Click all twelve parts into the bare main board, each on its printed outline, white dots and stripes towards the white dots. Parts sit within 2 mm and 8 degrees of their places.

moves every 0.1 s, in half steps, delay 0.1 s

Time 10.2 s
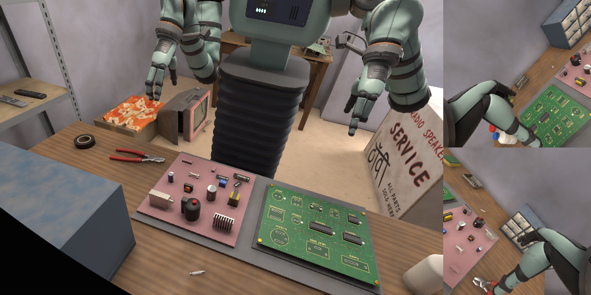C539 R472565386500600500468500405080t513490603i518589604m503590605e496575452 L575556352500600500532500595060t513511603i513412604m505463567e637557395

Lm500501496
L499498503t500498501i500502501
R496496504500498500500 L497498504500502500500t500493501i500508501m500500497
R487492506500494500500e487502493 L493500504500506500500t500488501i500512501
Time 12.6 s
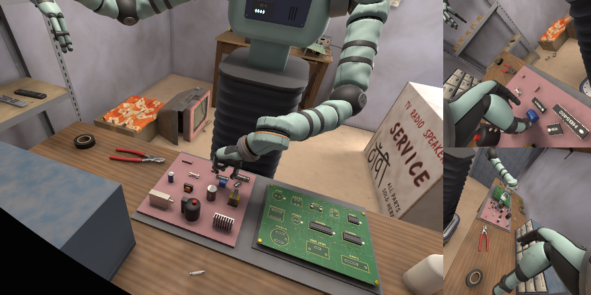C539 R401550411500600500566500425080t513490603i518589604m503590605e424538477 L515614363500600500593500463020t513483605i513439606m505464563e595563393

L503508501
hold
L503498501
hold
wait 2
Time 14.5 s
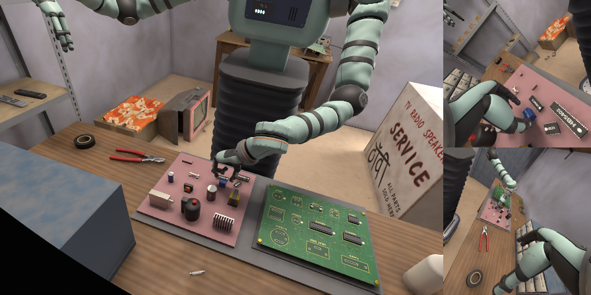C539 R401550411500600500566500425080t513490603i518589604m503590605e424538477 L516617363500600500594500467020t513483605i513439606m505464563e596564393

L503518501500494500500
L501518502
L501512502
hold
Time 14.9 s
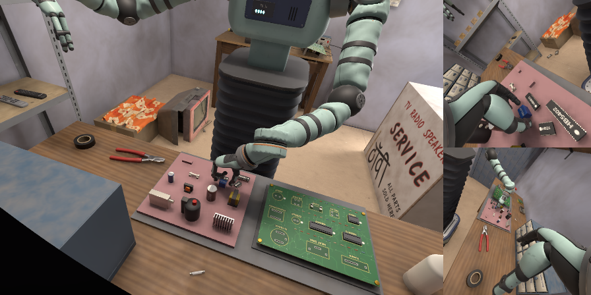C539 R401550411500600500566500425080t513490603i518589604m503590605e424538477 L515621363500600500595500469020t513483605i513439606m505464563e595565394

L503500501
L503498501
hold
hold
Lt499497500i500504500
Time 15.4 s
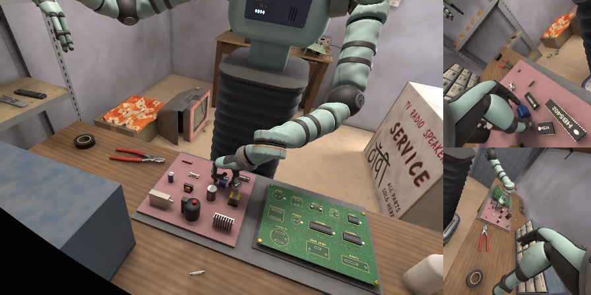C539 R401550411500600500566500425080t513490603i518589604m503590605e424538477 L515621363500600500595500469020t513483605i513439606m505464563e595565394

Lt499495500i500506500
Lt500495500i500506500
Lt500495500i500506500
Lt500495500i500506500
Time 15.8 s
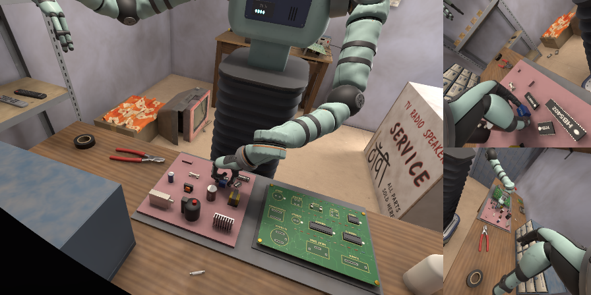C539 R401550411500600500566500425080t513490603i518589604m503590605e424538477 L515621363500600500595500469012t513479605i513444606m505464563e595565394

Lt500495500i501506500
Lt500499499i500503499
Lt501495498i501507498m500500499
Lt501490497i502510496m500500497
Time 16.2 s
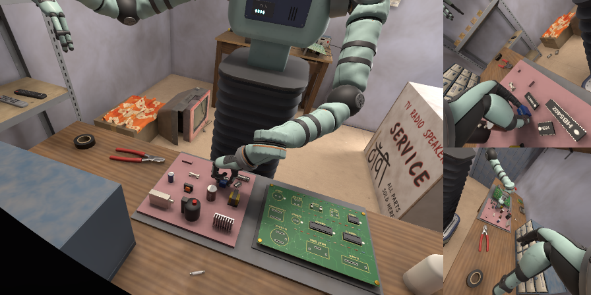C539 R401550411500600500566500425080t513490603i518589604m503590605e424538477 L515621363500600500595500469009t513477605i513447606m505464563e595565394

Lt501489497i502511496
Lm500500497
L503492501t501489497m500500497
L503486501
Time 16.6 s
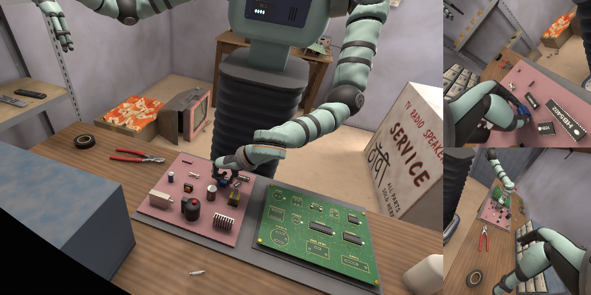C539 R401550411500600500566500425080t513490603i518589604m503590605e424538477 L515621363500600500595500469008t513476604i513449605m505463559e595565394

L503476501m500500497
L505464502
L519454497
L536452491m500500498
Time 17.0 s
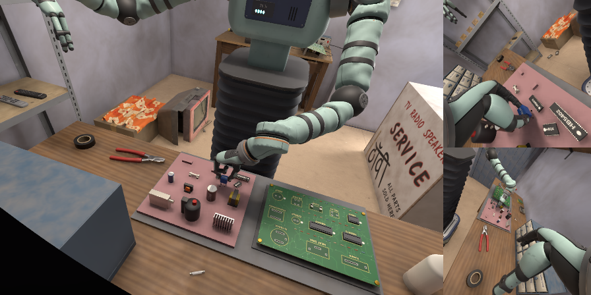C539 R401550411500600500566500425080t513490603i518589604m503590605e424538477 L517614363500600499595500469008t513476604i513449605m505463556e599564393

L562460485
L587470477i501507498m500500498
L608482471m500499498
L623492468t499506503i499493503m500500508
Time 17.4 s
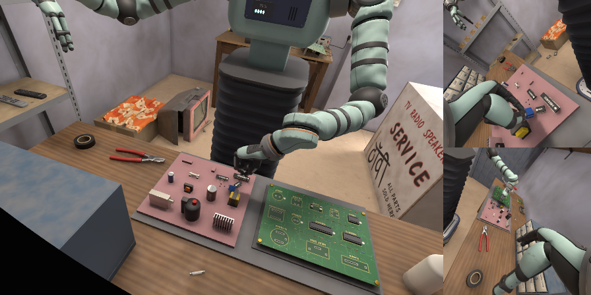C539 R401550411500600500566500425080t513490603i518589604m503590605e424538477 L534608358500600499595500469000t514467602i515457603m506463554e614563391

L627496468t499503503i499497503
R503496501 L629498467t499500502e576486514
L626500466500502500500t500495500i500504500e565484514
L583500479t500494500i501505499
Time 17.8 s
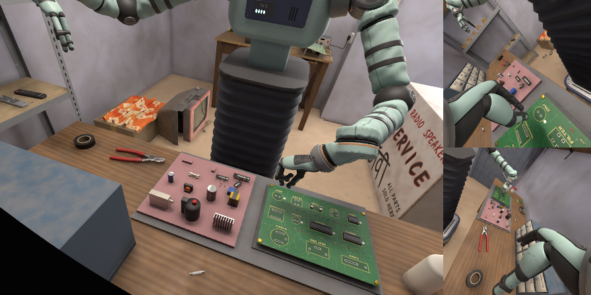C539 R401550411500600500566500425080t513490603i518589604m503590605e424538477 L559607351499600499595500469000t513470605i513454606m506463562e628560394

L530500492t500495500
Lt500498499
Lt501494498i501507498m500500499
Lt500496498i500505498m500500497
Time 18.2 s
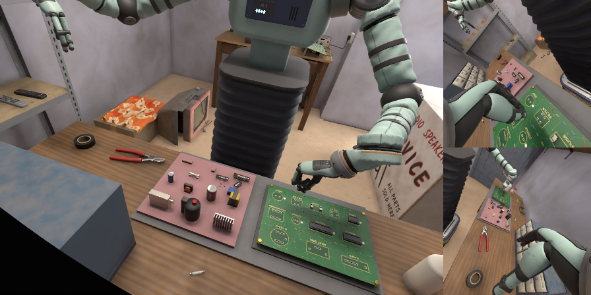C539 R401550411500600500566500425080t513490603i518589604m503590605e424538477 L566608349500600499595500468000t513466604i514457605m506463562e633559395

hold
Li501503499
Lt500502501i500495502m500501504
L503498501t500517503i500480503m499498519
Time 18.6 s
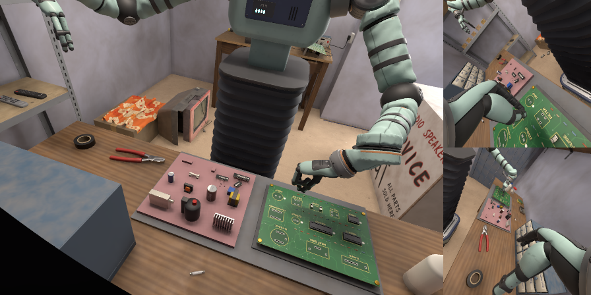C539 R401550411500600500566500425080t513490603i518589604m503590605e424538477 L566608349500600499595500468000t512466604i514456606m506464560e633559395

Lt500527503i503467502m498480539
Lt501533500i504465499m500452539
Lt501528497i504475497m501454524
Lt500520496i504488498
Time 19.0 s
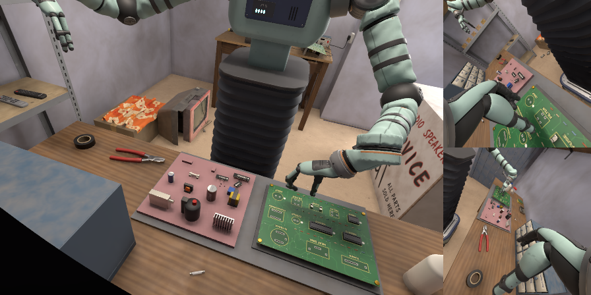C539 R401550411500600500566500425080t513490603i518589604m503590605e424538477 L566608349500600499595500468064t513500606i517421607m504425606e633559395

Li503490497m501485500
hold
hold
L501496502500498500500t500497501i500501500m500503500
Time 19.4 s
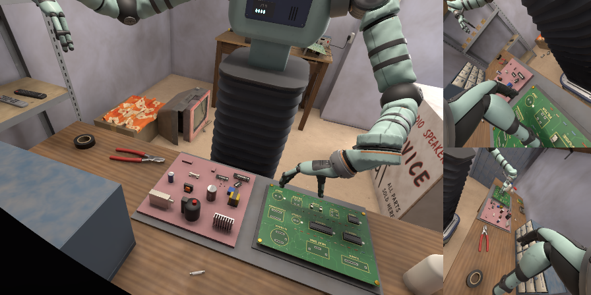C539 R401550411500600500566500425080t513490603i518589604m503590605e424538477 L566608349500600499595500468081t513510603i520414605m505411606e633559395

L496494502500494500500t500491501i500507500m500510500
L487490502500484500500t500489501i500509500m500511500
L480488501500472500500t500488500i500507499m500511500
L470490502498460501500t500489500i500508499m500511500
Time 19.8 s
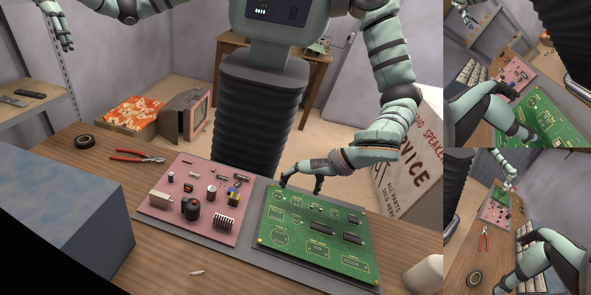C539 R401550411500600500566500425080t513490603i518589604m503590605e424538477 L563606349500600500598500480063t513499605i520424606m505422606e634559396

L462492504498452501500t500489500i500509500m500512500
L457494504501448502500t500498500i500499500m500501500
L455496504501446502500t500491499i500502500m500503499e475528526
L455498504498444501500t500499500m500503500
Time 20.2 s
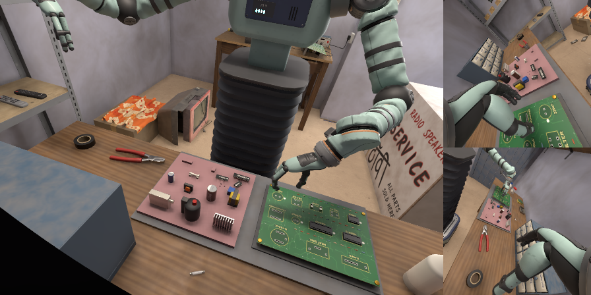C539 R401550411500600500566500425080t513490603i518589604m503590605e424538477 L553606350500600500598500519048t513490605i520429606m505430605e630564400

L454498503498444501500t500496500i500504500m500505500
L454498503500446500500i500504500
L454498503500446500500i500501500
L454496503498444501500t501487498i500506499m500507498
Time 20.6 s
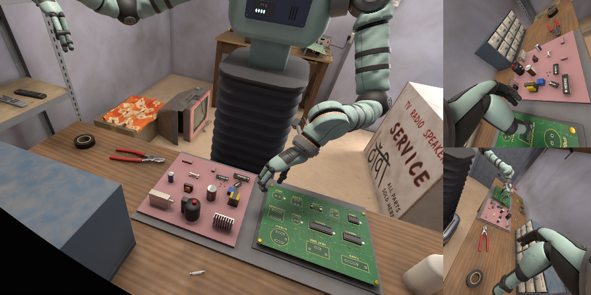C539 R401550411500600500566500425080t513490603i518589604m503590605e424538477 L543606350500600500582500557040t513487605i520433606m505435605e620571406

L453496505498444501500t500499500i500502500m500501500
L453498505500446500500e430518521
L455498504500446500500e437504504
L456498502500444500500e439496495
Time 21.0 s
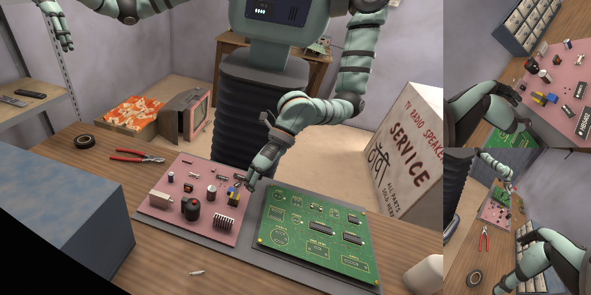C539 R401550411500600500566500425080t513490603i518589604m503590605e424538477 L532606350500600500552500586036t513485604i520435606m505436605e606575411

L453496501500444500500e435490490
L454498503500446500500t500501500e429488488
L454496503500446500500e428482489
L454496503498444501500e422476487
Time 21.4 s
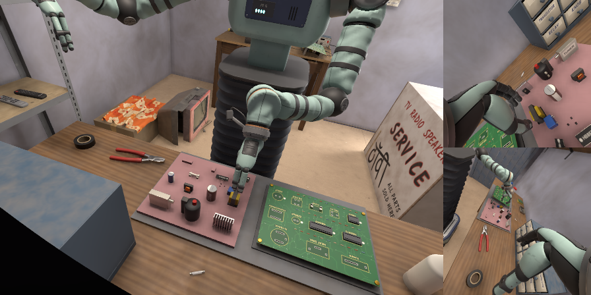C539 R401550411500600500566500425080t513490603i518589604m503590605e424538477 L522606350500600501512499599038t513486604i520435606m505436605e591572408

L454496503498446501500e420470488
L455500504500446500500e420462486
L460504504500448500500e421456486
L468506503500456500500e433456486
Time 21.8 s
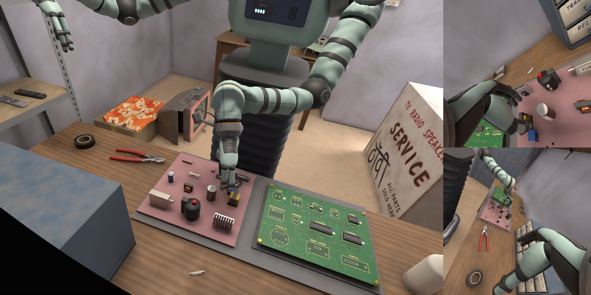C539 R401550411500600500566500425080t513490603i518589604m503590605e424538477 L512607351501600500472500596038t513486604i520435606m505436605e573564406

L476510501501466502500e446458487
L486510503499478503500e465470488
L495508503498490501500e482482491
L501506502e492488493
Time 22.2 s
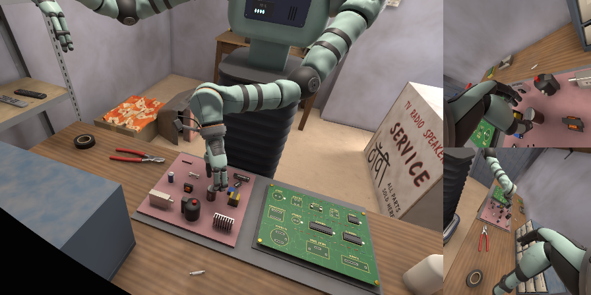C539 R401550411500600500566500425080t513490603i518589604m503590605e424538477 L508609351500600500455500589038t513486604i520435606m505436605e565558403

L503502501e496492493
L503498501501500502500e499494494
L503498501e498498496
hold
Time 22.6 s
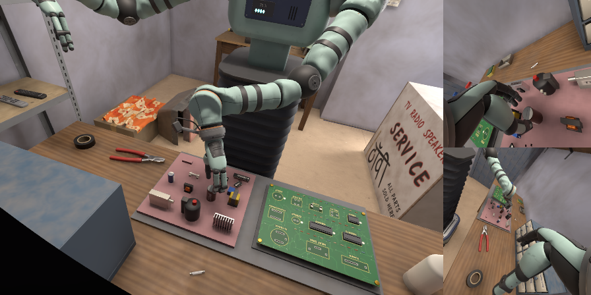C539 R401550411500600500566500425080t513490603i518589604m503590605e424538477 L507610351500600500455500589038t513486604i520435606m505436605e565557402

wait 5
L503498501
L503502501
L503508501e497492490
L504514503e496490488
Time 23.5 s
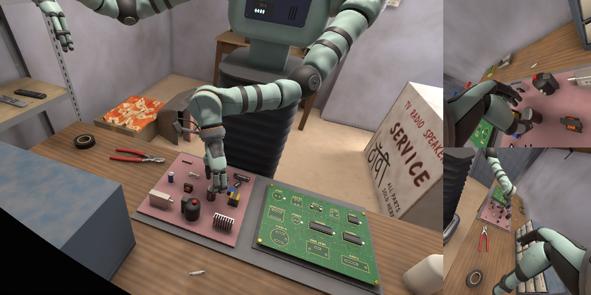C539 R401550411500600500566500425080t513490603i518589604m503590605e424538477 L507611351500600500455500589038t513486604i520435606m505436605e566556402

L504518503e494490492
L501520502500500500500e490488494
L503520501e490490494
L503516501e493490495
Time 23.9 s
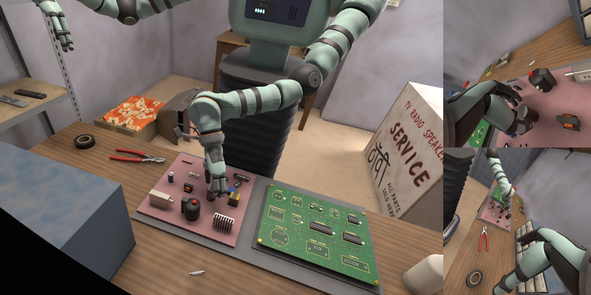C539 R401550411500600500566500425080t513490603i518589604m503590605e424538477 L507616351500600500455500589038t513486604i520435606m505436605e565555400

L503508501e493490495
L504502503e496492496
Le496496497
L503498501
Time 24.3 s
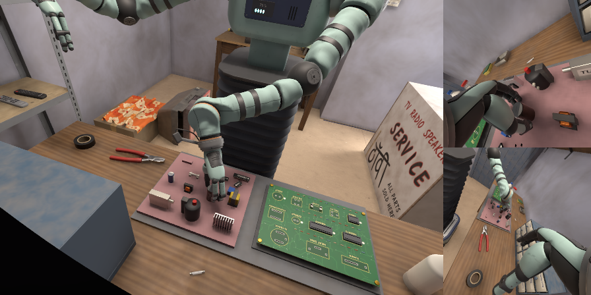C539 R401550411500600500566500425080t513490603i518589604m503590605e424538477 L507618351500600500455500589038t513486604i520435606m505436605e564554399

hold
L503496501
Lt500497500i500503500m500503500
Lt500495500i500506500m500505500
Lm500505500
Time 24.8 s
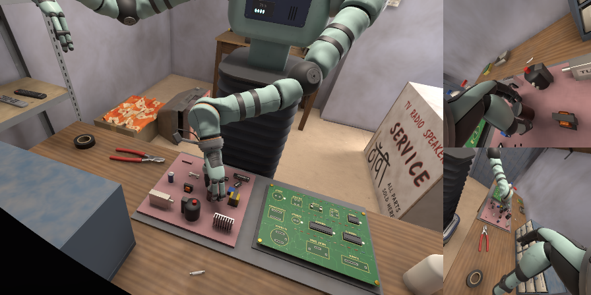C539 R401550411500600500566500425080t513490603i518589604m503590605e424538477 L507618351500600500455500589035t513485604i520437606m505437605e564553399

Lt500496500i500506500m500505500
Lt500496500i500506500m500505500
Lt500496500i500506500m500505500
Lt500496500i500506500m500506500
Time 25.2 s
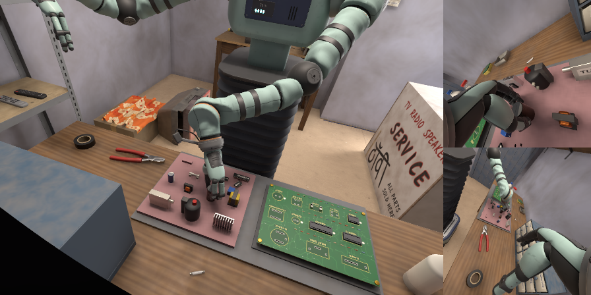C539 R401550411500600500566500425080t513490603i518589604m503590605e424538477 L507618351500600500455500589024t513480605i520444606m505444606e564553399

Lt500497499i500502499m500501499
Lt501491498i499504498m500503498
Lt501486496i499506497m500505497
Lt501486496
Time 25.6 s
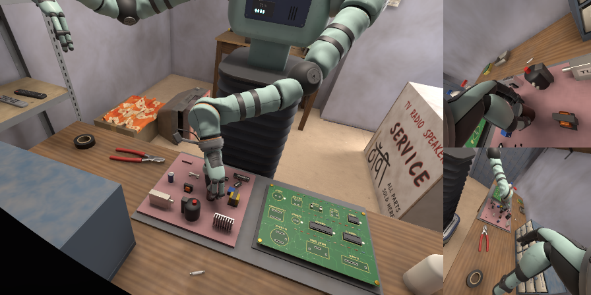C539 R401550411500600500566500425080t513490603i518589604m503590605e424538477 L507618351500600500455500589021t513479604i520445605m505445605e564553399

L503492501t501486496i499507498m500506498
L503486501
L505474502500504500500t501487497e516500483
L508462503500510500500i499508498e532502471
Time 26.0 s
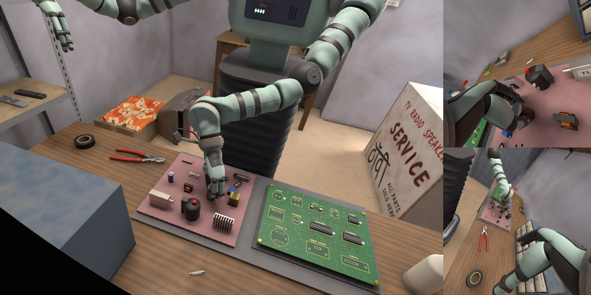C539 R401550411500600500566500425080t513490603i518589604m503590605e424538477 L507617351500600500455500589020t513478604i520445605m506445605e566554398

L513454503500522500500e547506465
L519452502500534500500e562510467
L526460503500544500500e571508467
L530470503500552500500e578502463
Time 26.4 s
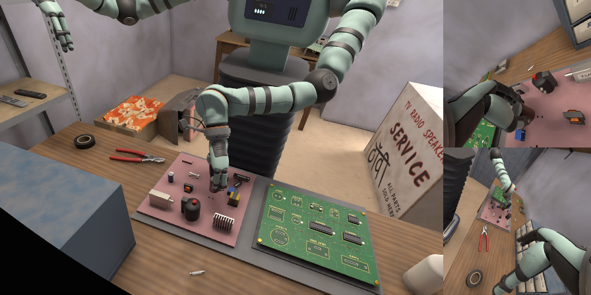C539 R401550411500600500566500425080t513490603i518589604m503590605e424538477 L510608351500600500474500597020t513479604i520446605m506445605e580556390

L531482505502554499500e578500468
L531492505502554499500e575496471
L530496503500554500500
L530496503500556500500
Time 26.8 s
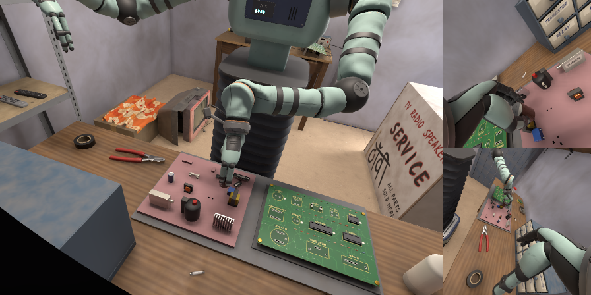C539 R401550411500600500566500425080t513490603i518589604m503590605e424538477 L516605352500600500509500600020t513479604i520446605m506445605e593556385

L532496502500556500500
L532496502500554500500
L530498503503554501500
L530498501503556501500
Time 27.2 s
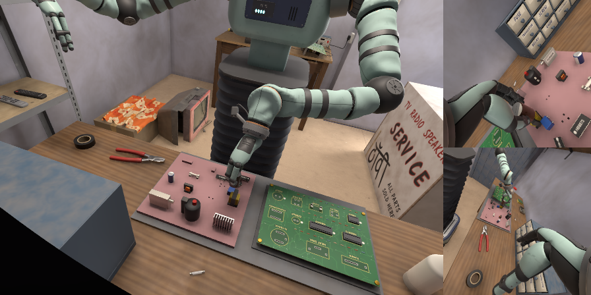C539 R401550411500600500566500425080t513490603i518589604m503590605e424538477 L522604352501600499549501587020t513479604i520446605m506445605e608551379

L531496500500556500500e547452474
L531496500500554500500e538446474
L530498501503554501500
L530498501503556501500
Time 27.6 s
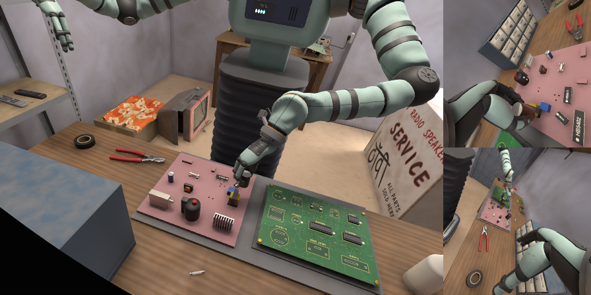C539 R401550411500600500566500425080t513490603i518589604m503590605e424538477 L530605353501600499583500555020t513479604i520446605m506445605e620538373

L532498502502556499500
L531496500500554500500
L530496498501554502500
L532496497500554500500
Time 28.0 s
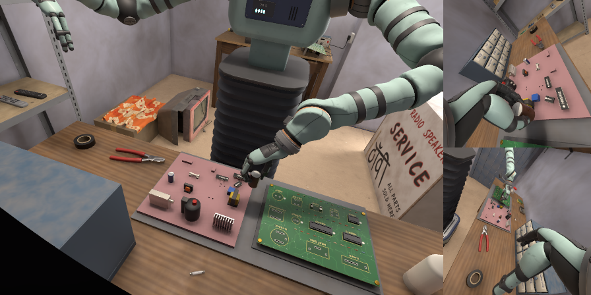C539 R401550411500600500566500425080t513490603i518589604m503590605e424538477 L536605354501600500599499516020t513479604i520446605m506445605e622525368

L530494498500554500500
L529494499502554499500
L530496501500556500500
L530498505501556502500
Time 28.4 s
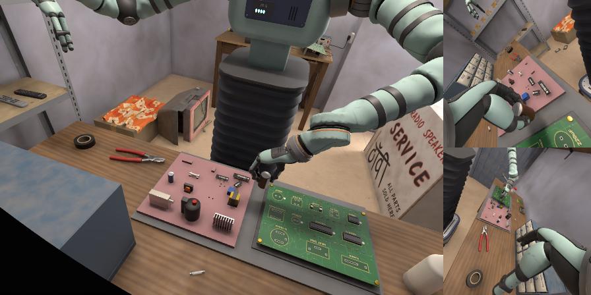C539 R401550411500600500566500425080t513490603i518589604m503590605e424538477 L542605353501600500597499476020t513479604i520446605m506445605e624527369

L530498505501556502500
L530496503500556500500
L530498501500554500500
L530502503499554498500
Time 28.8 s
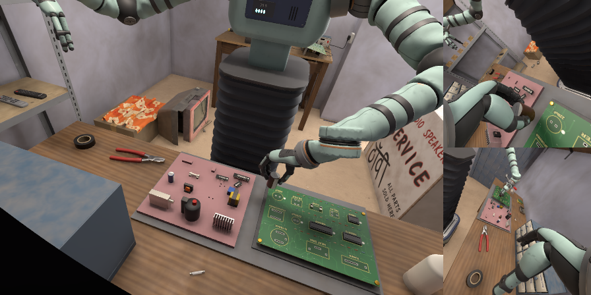C539 R401550411500600500566500425080t513490603i518589604m503590605e424538477 L549604354500600500578500438020t513479604i520446605m506445605e622530370

L527508505499550498500t502486496
L523514502501544497500
L519520502502534499500
L513524503500522500500
